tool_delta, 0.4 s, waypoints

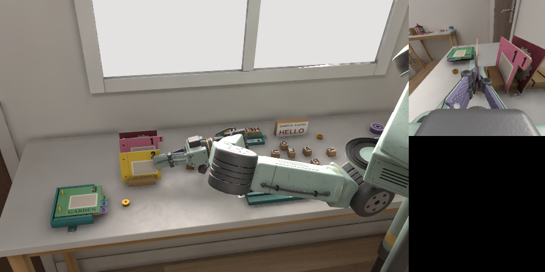R -123 735 893, -97 17 -19, -18 9 98, 1. Base. Camera 815, 1 58 81, 100 -2 0

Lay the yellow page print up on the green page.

R552494502502498521499 B500500500
